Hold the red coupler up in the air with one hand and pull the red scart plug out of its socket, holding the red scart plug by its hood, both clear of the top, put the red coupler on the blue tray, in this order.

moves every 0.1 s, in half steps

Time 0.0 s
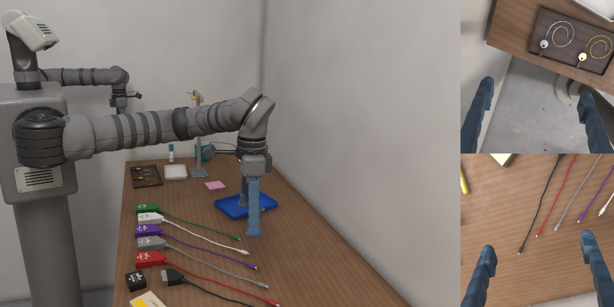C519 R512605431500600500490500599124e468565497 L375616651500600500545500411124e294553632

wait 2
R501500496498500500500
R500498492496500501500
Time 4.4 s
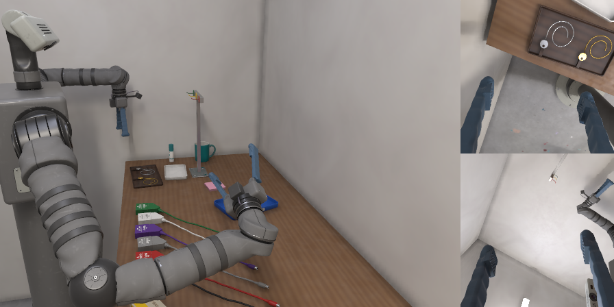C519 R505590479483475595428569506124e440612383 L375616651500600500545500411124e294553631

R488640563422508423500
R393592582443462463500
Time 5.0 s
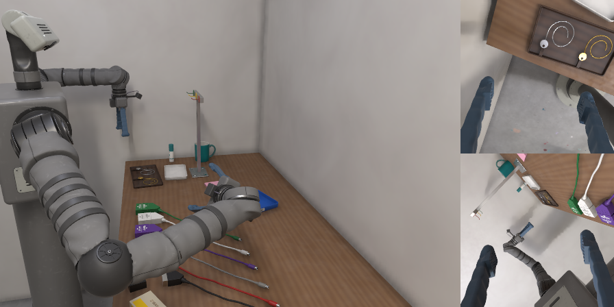C519 R477614494453525584459578454124e448599380 L375616651500600500545500411124e294553632

R316528462460436527500e531446500
R327520440458440529500e527448499
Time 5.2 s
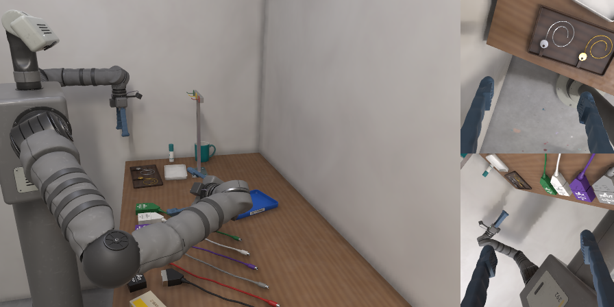C519 R460617491436530571463569438124e450594380 L375616651500600500545500411124e294553632

R342514423458442529500e523450498
R365506414459448525500e519450499
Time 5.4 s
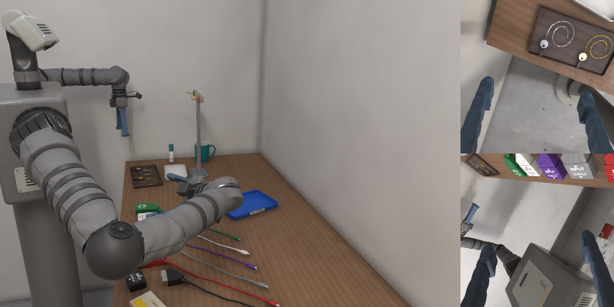C519 R446618485423532555470557424124e452589379 L375616651500600500545500411124e294553632

R401502417462454511500e519450499
R443500430468464494500e518452501
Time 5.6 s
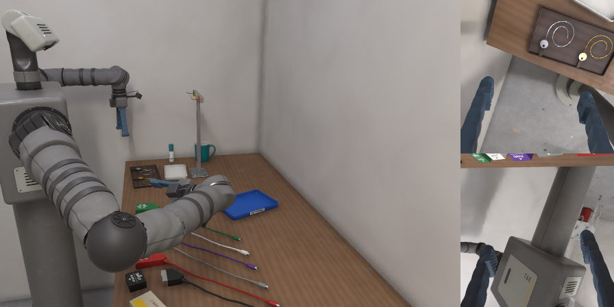C519 R436619477415533540478547414124e453585378 L375616651500600500545500411124e294553632

R483502446477472478500e518454502
R506502458483478469500e516456504
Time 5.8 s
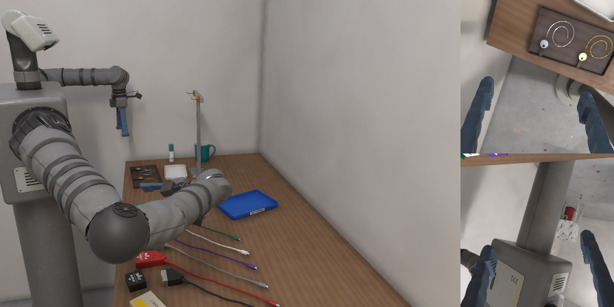C519 R434619472413540529488540409124e454581378 L375616651500600500545500411124e294553632

R521504464486482466500e514458503
R527504468486484466500e510458500
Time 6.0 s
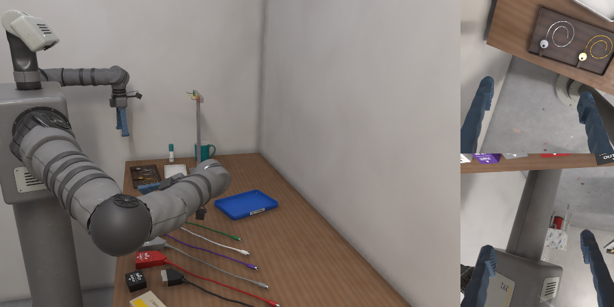C519 R435620469417550523497537407124e455577378 L375616651500600500545500411124e294553632

R529504466486486466500e508460500
R531502467486488466500e504462499
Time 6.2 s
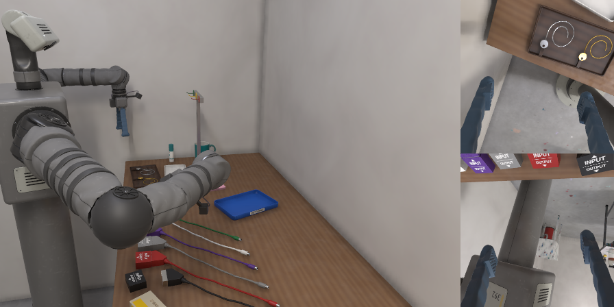C519 R438620466421559517505533406124e456573378 L375616651500600500545500411124e294553632

R533500467487490468500e501464496
R534500469489492468500e499466496
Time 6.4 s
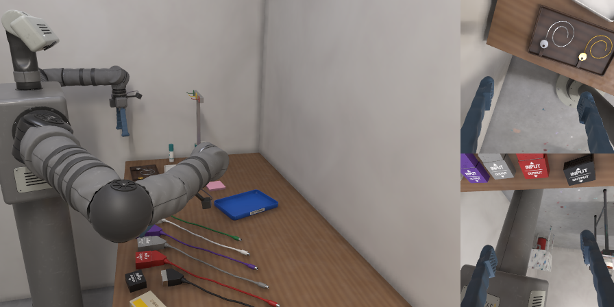C519 R440620463427568512511529405124e456570378 L375616651500600500545500411124e294553632

R534498471489492470500e497468495
R534496471489494470500e495472495
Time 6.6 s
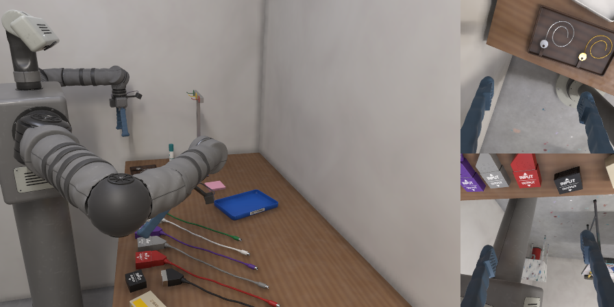C519 R443620461434574509515525404124e456567377 L375616651500600500545500411124e294553632

R534496471488494472500e493474494
R534494473490496473500e492476492
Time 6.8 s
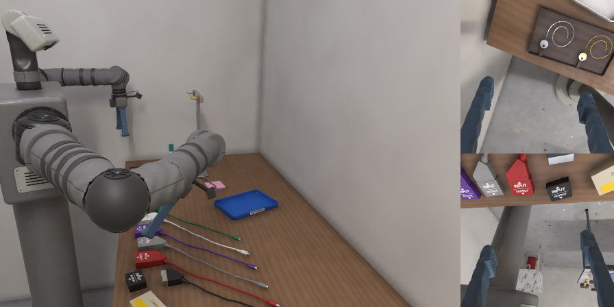C519 R446620458440580505519520404124e455565377 L375616651500600500545500411124e294553632

R531494475492496475500e492478492
R531492477492498475500e492480492
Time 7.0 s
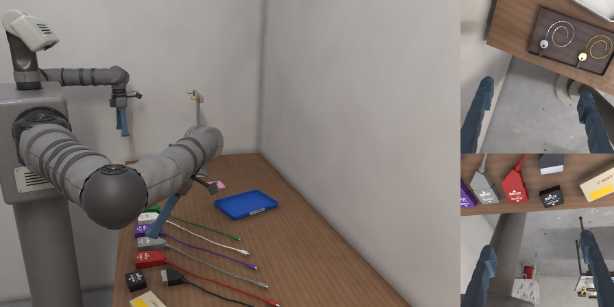C519 R449619456446584503521517404124e455563376 L375616651500600500545500411124e294553632

R528492478491498477500e491482494
R528492480493498480500e493482494
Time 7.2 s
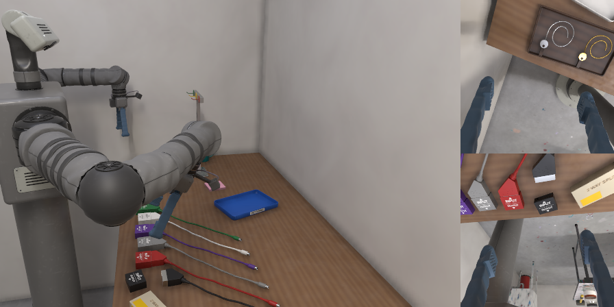C519 R452619454453588500523513403124e454562375 L375616651500600500545500411124e294553632

R525492482493498480500e493484494
R525492482494500482500e491486494
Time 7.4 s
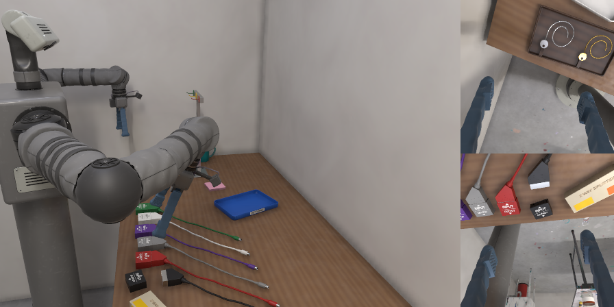C519 R454618452458591498524510403124e453560375 L375616651500600500545500411124e294553632

R523492483494500484500
R520492485496500484500
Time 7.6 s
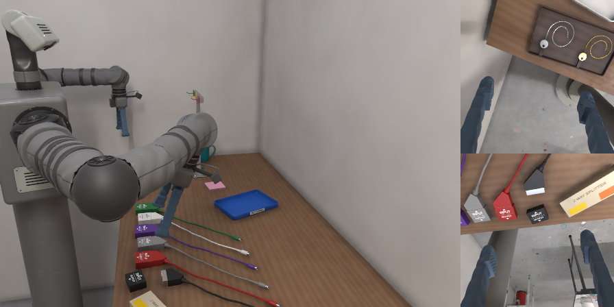C519 R456617451463593497524507403124e452559374 L375616651500600500545500411124e294553632

R517492488495500486500
R515492489497500487500
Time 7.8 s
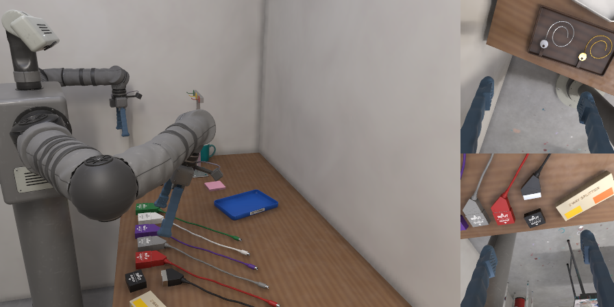C519 R458617450467594496525504403124e452559374 L375616651500600500545500411124e294553632

R515494491497500489500
R513494491496500491500e495490497
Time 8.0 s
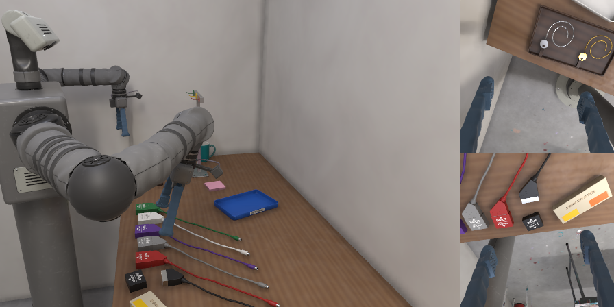C519 R459616449470595495525503403124e451559373 L375616651500600500545500411124e294553632

R510496492498500493500
R508496494498500493500
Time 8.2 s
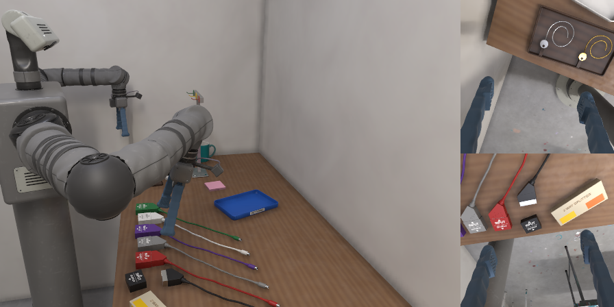C519 R460615448472596494525501403124e451558373 L375616651500600500545500411124e294553632

R507496496
R505498497499500496500
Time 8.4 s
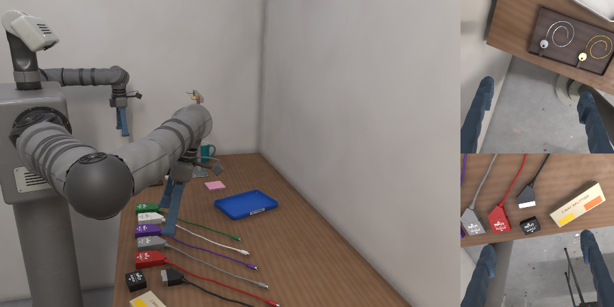C519 R461615448474596494525500403124e451557373 L375616651500600500545500411124e294553632

hold
hold
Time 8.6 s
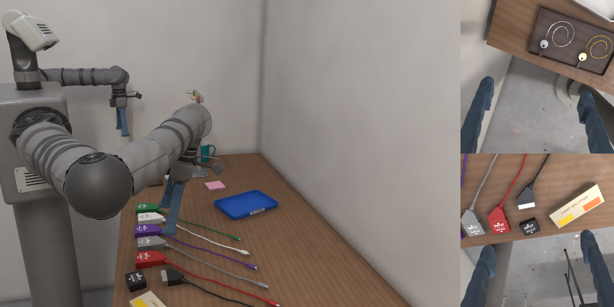C519 R461615447475597494525500403124e450557373 L375616651500600500545500411124e294553632

R499500506 L506500491
R495500513500500500460 L515500483
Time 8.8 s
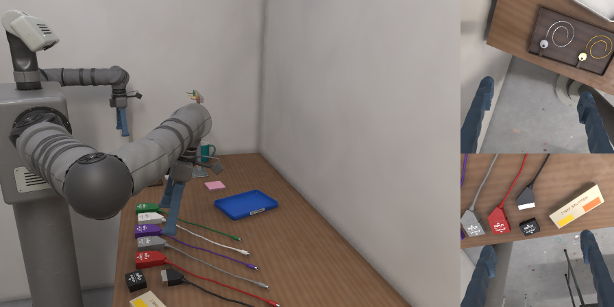C519 R461615448475597494525500403124e450557373 L375616651500600500545500411124e294553632

R491500529500500500460 L530500464500502498500
R485502544500500500460 L545500445
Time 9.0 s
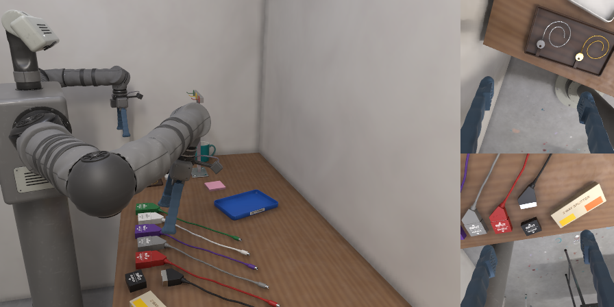C519 R460615449475597494525500403123e452557374 L377616649500600500545500411124e295554632

R481508559500500500460 L560500426501504496500
R477516568500500500467e551482552 L569502412501504496500
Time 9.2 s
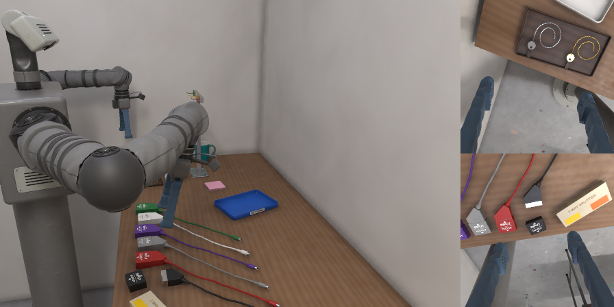C519 R459615454475597493525500403084e456556377 L382616643501600501544500410124e298557634

R475532574 L571500405501504494500
R473544576 L572500401501504494500
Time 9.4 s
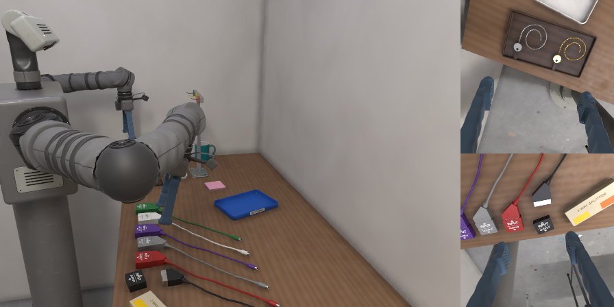C519 R457618460475597493525499403084e460554382 L388616635502600501543500410124e304561637

R474560570 L569500398501504494500
R479566561 L567500397501504496500
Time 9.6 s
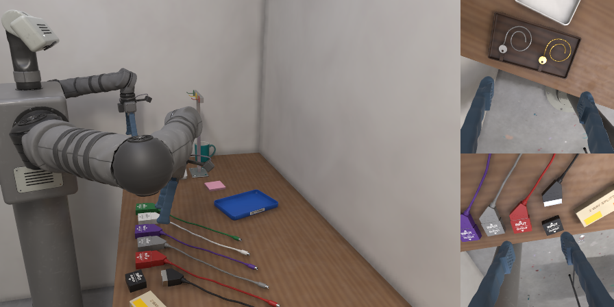C519 R454622467475597493525499403070e465555388 L394616626504600502542500409124e311567639

R484560546 L561500396501504496500
R490544531 L560500393499504496500
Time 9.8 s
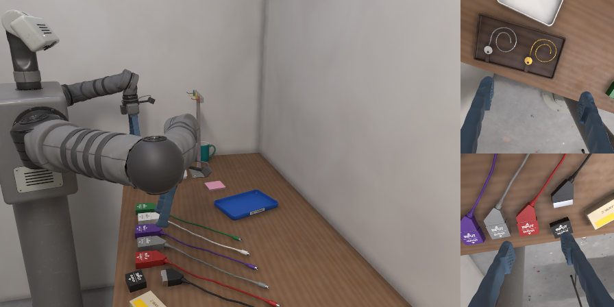C519 R453628471475597493525499403070e469556393 L400616617505600503541500409124e320572641

R494524515 L556502392500504494500
L553504389501504494500
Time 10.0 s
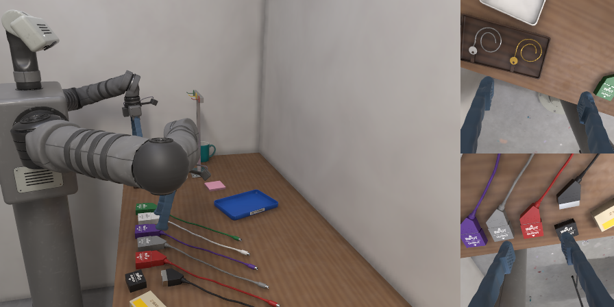C519 R452631473475597493525499403070e470558395 L405616608507600503540500408124e329576642

L549506388501504494500
L547510388501506496500
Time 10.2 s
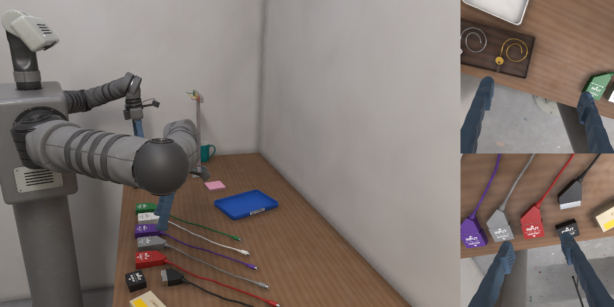C519 R452631473475597493525499403070e470558395 L410617599508600504539500408124e339577642

L543516387499506496500
L539522384499506496500e622524475
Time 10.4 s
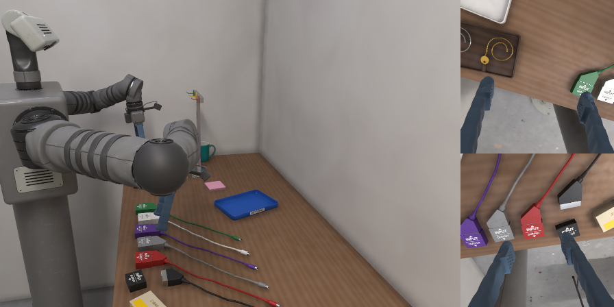C519 R452631473475597493525500403070e470558395 L413618589509599504537500407124e350578641

L536526381500504494500e622526467
L532530380500504494500e624528457
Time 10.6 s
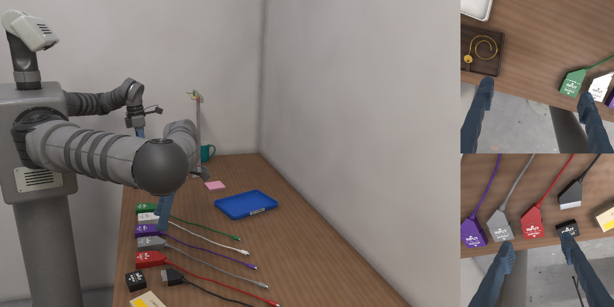C519 R452631473475597493525500403070e470558395 L417620579511599504536500407124e361581639

L528534379501504494500e624524449
L525536376501504496500e622524440
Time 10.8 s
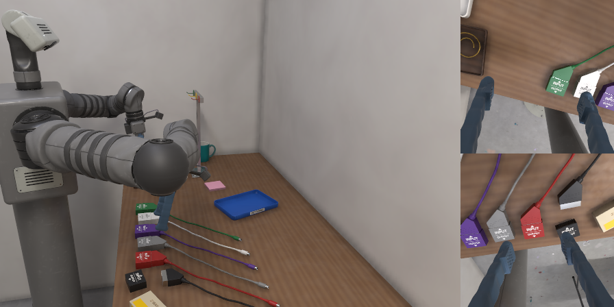C519 R452631473475597493525500403070e470558395 L420623569513599505535500406124e372582635

L521536375499504496500e621522429
L518534372499504496460e617520420
